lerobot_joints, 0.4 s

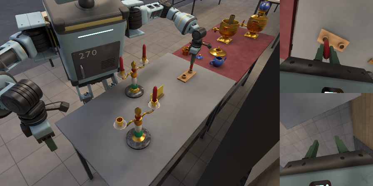R joints 102 55 -74 99 -93 101 -55, 497 -323 1042, 1 -1 -100, 99 14 1, 54. L joints 115 118 -114 103 82 -73 -164, 186 655 877, -1 1 -100, 48 -88 -1, 19. Torso joints 467. Base. Camera 932 -219 1565, -64 37 -68, 50 87 0
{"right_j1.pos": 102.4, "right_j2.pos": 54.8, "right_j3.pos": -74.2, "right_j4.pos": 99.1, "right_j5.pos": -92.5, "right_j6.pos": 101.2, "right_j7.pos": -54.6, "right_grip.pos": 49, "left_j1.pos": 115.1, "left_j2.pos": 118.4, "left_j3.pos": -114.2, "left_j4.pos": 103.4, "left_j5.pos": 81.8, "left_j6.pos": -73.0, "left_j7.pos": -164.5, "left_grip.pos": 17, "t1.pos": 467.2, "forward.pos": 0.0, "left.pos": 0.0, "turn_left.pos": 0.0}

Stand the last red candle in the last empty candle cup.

{"right_j1.pos": 102.6, "right_j2.pos": 54.8, "right_j3.pos": -74.1, "right_j4.pos": 99.2, "right_j5.pos": -92.5, "right_j6.pos": 101.3, "right_j7.pos": -54.6, "right_grip.pos": 49, "left_j1.pos": 116.0, "left_j2.pos": 114.6, "left_j3.pos": -109.7, "left_j4.pos": 115.5, "left_j5.pos": 81.4, "left_j6.pos": -79.8, "left_j7.pos": -149.2, "left_grip.pos": 10, "t1.pos": 466.6, "forward.pos": 0.1, "left.pos": 0.0, "turn_left.pos": 0.0}
